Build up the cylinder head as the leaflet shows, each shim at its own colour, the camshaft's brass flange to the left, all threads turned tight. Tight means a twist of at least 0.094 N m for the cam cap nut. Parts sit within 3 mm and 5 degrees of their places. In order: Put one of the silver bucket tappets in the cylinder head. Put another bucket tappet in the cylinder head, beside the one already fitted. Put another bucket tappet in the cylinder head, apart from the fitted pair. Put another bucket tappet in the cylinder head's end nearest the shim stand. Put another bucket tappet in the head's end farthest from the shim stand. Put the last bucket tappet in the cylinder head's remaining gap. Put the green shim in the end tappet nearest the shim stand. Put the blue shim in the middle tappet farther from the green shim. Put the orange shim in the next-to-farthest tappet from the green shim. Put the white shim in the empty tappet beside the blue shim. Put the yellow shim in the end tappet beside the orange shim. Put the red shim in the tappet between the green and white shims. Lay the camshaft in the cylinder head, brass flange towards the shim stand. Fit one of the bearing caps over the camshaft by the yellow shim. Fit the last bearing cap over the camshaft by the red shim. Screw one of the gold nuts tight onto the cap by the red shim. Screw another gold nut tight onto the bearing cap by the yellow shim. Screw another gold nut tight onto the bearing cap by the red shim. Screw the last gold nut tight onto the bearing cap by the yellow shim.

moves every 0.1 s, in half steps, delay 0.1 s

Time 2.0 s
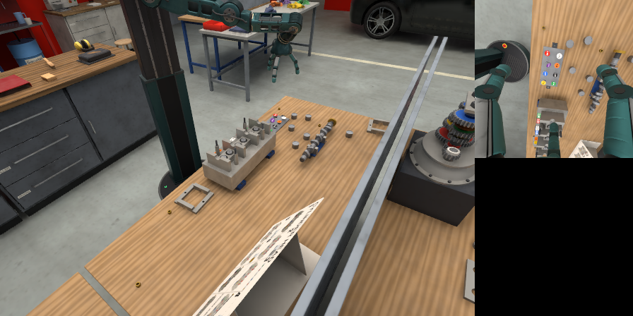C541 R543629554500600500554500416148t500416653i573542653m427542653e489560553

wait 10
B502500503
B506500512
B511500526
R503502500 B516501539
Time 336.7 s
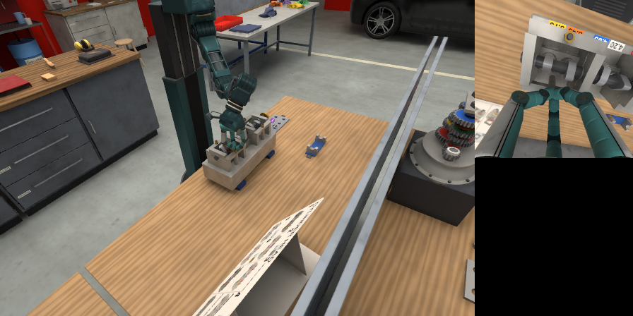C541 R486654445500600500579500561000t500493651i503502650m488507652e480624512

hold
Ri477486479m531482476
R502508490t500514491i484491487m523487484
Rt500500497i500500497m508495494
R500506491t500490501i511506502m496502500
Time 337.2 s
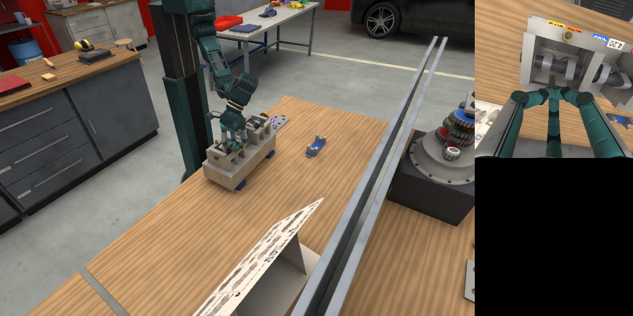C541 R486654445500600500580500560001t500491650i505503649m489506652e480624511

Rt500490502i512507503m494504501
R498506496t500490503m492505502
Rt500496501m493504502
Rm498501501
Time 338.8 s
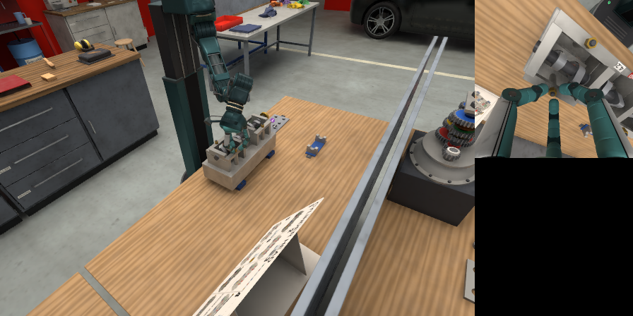C541 R486654445500600500541500591022t500481652i516509652m483510653e477630514

hold
hold
R502500499
Rt500503500i498499500m503498500
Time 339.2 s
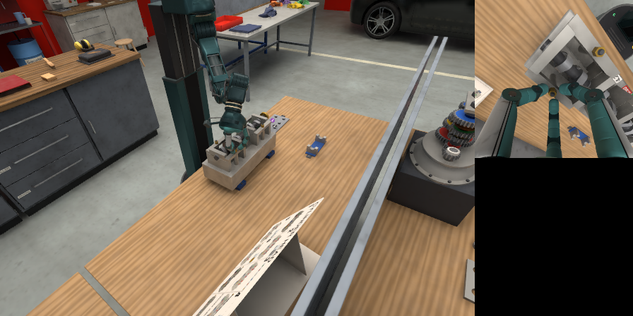C541 R486655445500600500539500592022t500481652i516509652m483510653e476631515

Rt500505500i496498500m505497500
R500500500
Rt500505500i496497500m505497500
Rt500500499i496497500m505497500
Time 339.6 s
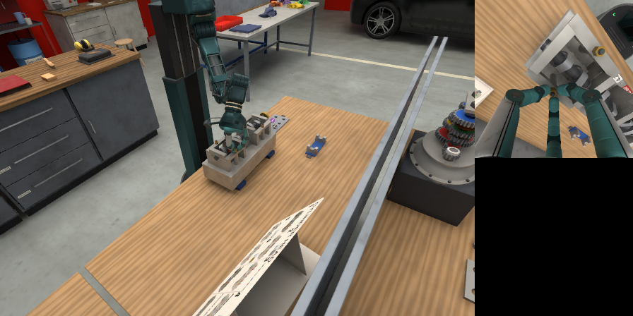C541 R486655444500600500539500592012t500485653i512507653m488507653e476631515

Rt500499500i496497500m503498500
Ri495497500m501500499
Rt500506498i494496496m508495495
Rt500515493i483490488m519489487
Rt500519490i478487483m525486483
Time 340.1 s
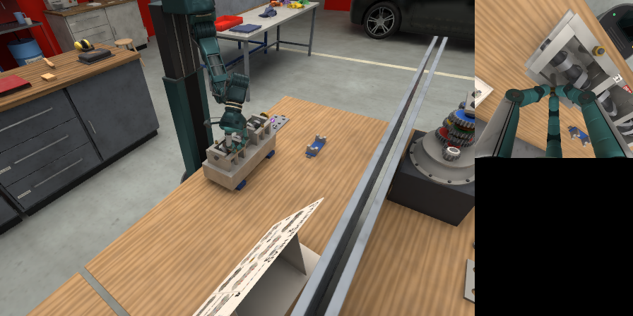C541 R486655445500600500539500592009t500485652i509505653m489506653e476631515

Ri479488485
R500502500t500518490i479488484m524486483
Rt500511493i482489486m520488485
Rt500512492i481489485m521488484
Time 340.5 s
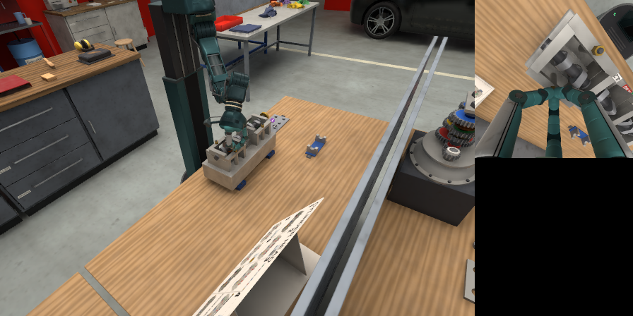C541 R487654445501600500539500592000t500492649i507504651m493504651e476631514

Rt500513492i480488484m522487483
Rt500514492i479488484
Rt500514491i478487482m524486481
hold
Rt500516490i476486481m525485480
Rt500517489i475486479m526485478
R498510501501502502500m527484478
R498510501501514502500i474485478m527484477
R498510501501528502500
R498510501500534500500
R498510501502536499500
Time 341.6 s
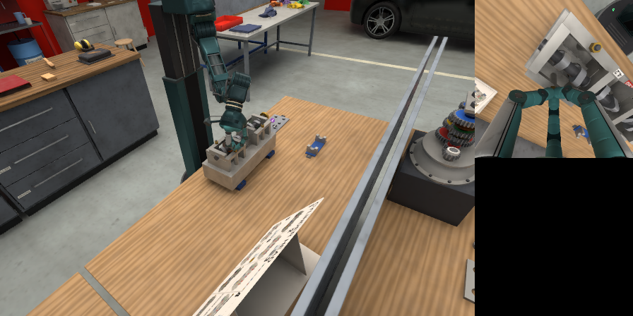C541 R487654445500600499553501585000t500492649i506504651m493504651e477629514

R498510501503536501500
R498510501501536502500
R498510501501536502500
R498510501503536501500
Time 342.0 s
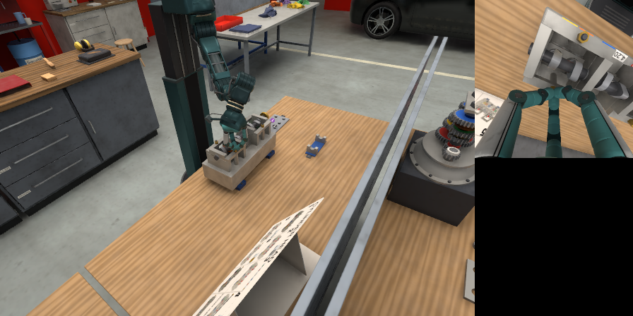C541 R487654444500600499573501569000t500492649i507504651m493504651e479626512

R498510501503524501500
hold
hold
R498508501i475485478
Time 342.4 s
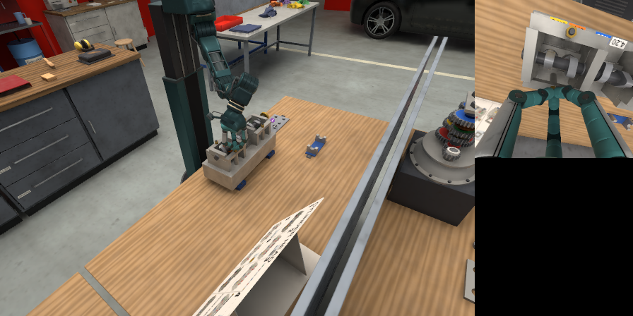C541 R487654444500600500579500562000t500492649i507504651m493504651e480624512

Rt500511493i482490485m520489484
Rt500499499i497498496m504498495
Rt500490503i508505501m492505501
Rt500489504i511506502m490506502
R498504501t500489505i512507504m489506503
Rt500495502i506504502m493504502
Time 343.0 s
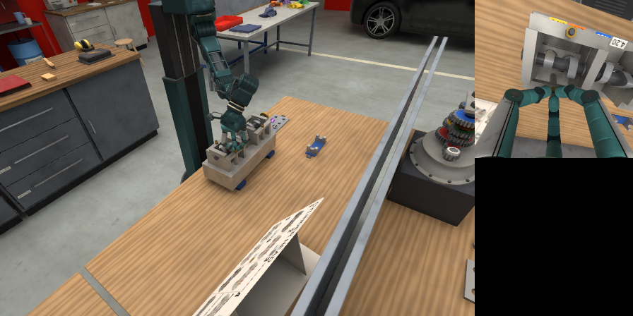C541 R486655444500600500579500561020t500481653i516509652m485509652e480624512

Rt500499500i501501500m498501500
Rt500501499m501500500
hold
R499500498t500501500
hold
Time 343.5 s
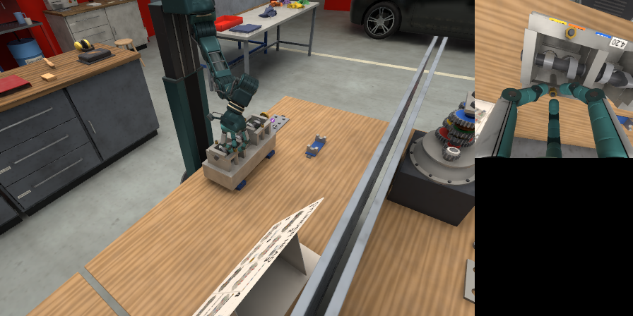C541 R486655444500600500579500561023t500481652i517510652m483510653e480624512

hold
hold
R501496502t500494500i504503501m495503500
R501488502t500488500i509505501m490505500
R501478502500496500500t500484500i513508500m486508500
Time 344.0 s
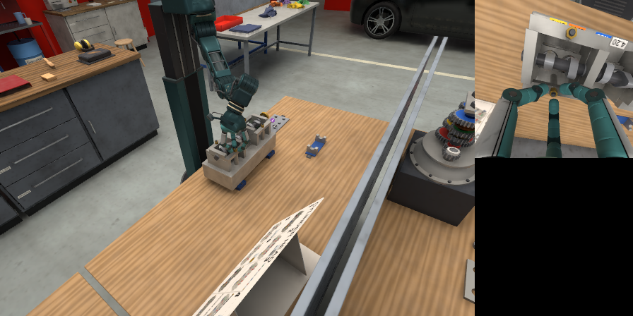C541 R486654444500600500579500561032t500475653i521512653m479512653e480623511

R500468504500490500500t500486500i513507500m488507500
R496462515500482500500
R493462527500474500500
R490468535500470500500
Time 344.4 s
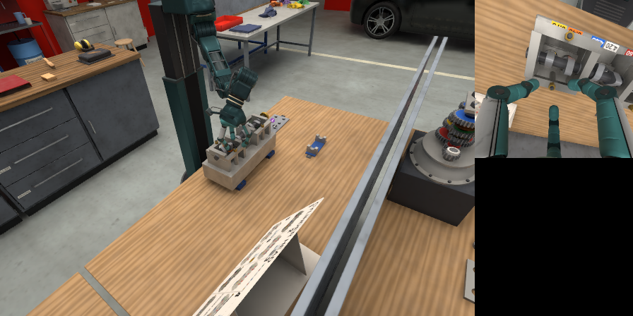C541 R486647447500600500573500569058t500462653i532519653m468518653e480625512

R490470535500472500500
R493478527500478500500
R496486520502484499500
R498494510
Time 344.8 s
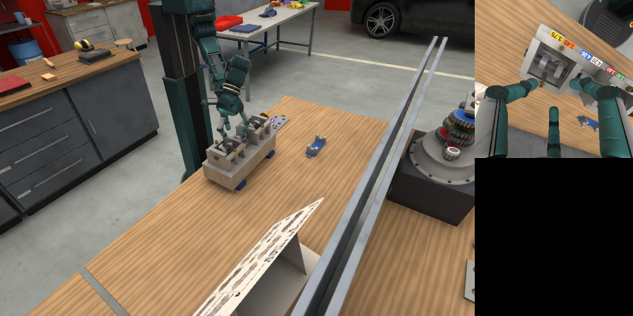C541 R484641453500600499559501581060t500461653i533519653m467519653e478628514

hold
R500500500500500500500
hold
R500498500
R500492500e502492499
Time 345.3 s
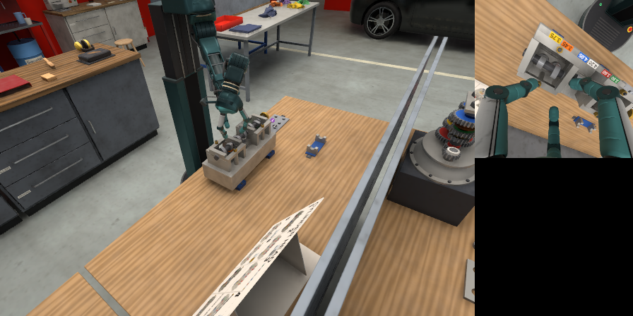C541 R484641454500600500557500582060t500461653i533519653m467519653e478628514

R500480500e500478500
R501464502e501464502
R501452502e502454499
R501446502e503450497
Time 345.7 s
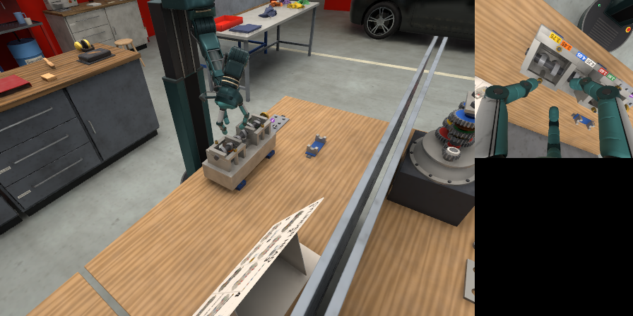C541 R484632454500600500557500582060t500461653i533519653m467519653e478621514

R500448500e503452497
R500460500e500458500
R500462500e500460500
R500460500e500460500
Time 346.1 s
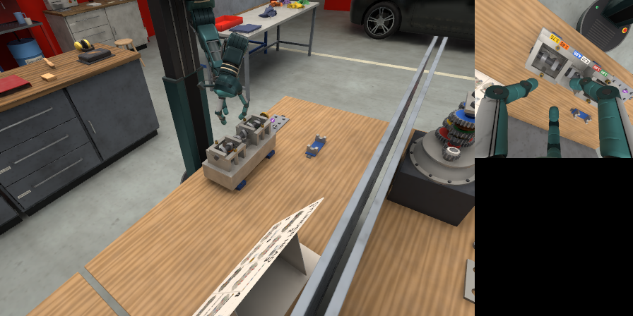C541 R484623454500600500557500582060t500461653i533519653m467519653e478612513

R500458500e500458500
R500458500e500458500
R500460500e500460500
R500464500e501462502
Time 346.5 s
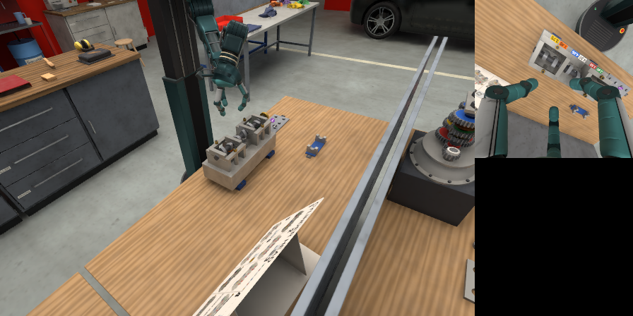C541 R484613454500600500557500582060t500461653i533519653m467519653e478602513

R500474500e498468505
hold
R500498500
hold
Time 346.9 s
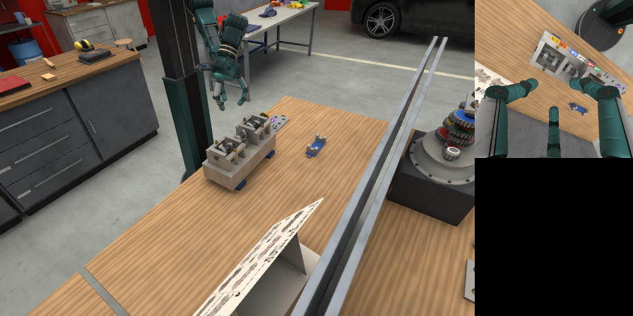C541 R484611454500600500557500582060t500461653i533519653m467519653e478599514

hold
hold
hold
hold
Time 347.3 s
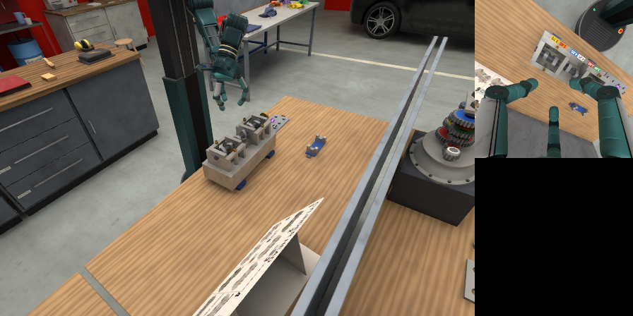C541 R484611454500600500557500582060t500461653i533519653m467519653e478598514

hold
hold
hold
hold
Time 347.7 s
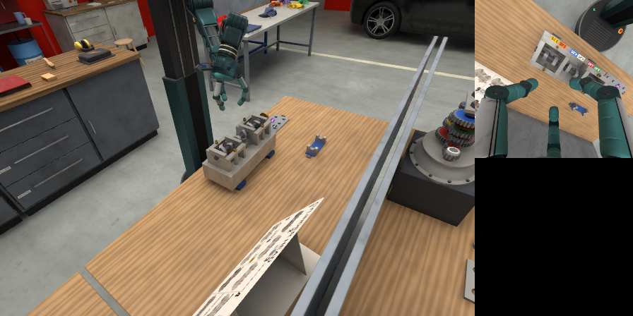C541 R484611454500600500557500582060t500461653i533519653m467519653e478598514

done
